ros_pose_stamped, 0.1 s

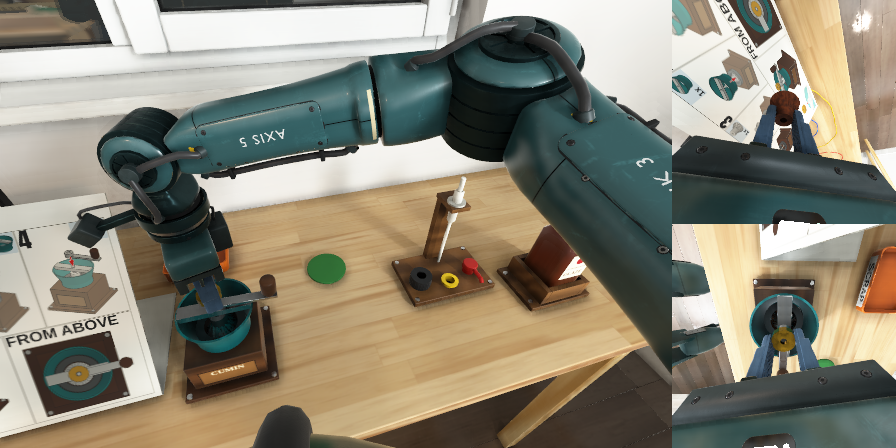R 391 119 155, 0 0 -100, 93 37 0, 29. L 327 431 251, 13 21 -97, -84 54 0, 23. Base. Head -8 41. Camera 112 -12 499, 75 -10 -66, -14 -99 0
right_pose: {position: {x: 0.3912, y: 0.1195, z: 0.1549}, orientation: {x: -0.562, y: -0.827, z: -0.003, w: 0.000}}
right_gripper: {position: 0.0289}
left_pose: {position: {x: 0.3268, y: 0.4310, z: 0.2515}, orientation: {x: -0.475, y: 0.871, z: 0.059, w: 0.109}}
left_gripper: {position: 0.0230}
base: {forward: 0.0000, left: 0.0000, turn_left: 0.000}
head: {pan: -0.137, tilt: 0.715}

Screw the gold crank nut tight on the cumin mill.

right_pose: {position: {x: 0.3917, y: 0.1224, z: 0.1549}, orientation: {x: -0.743, y: -0.669, z: -0.001, w: 0.004}}
right_gripper: {position: 0.0000}
left_pose: {position: {x: 0.3270, y: 0.4317, z: 0.2513}, orientation: {x: -0.475, y: 0.871, z: 0.058, w: 0.109}}
left_gripper: {position: 0.0000}
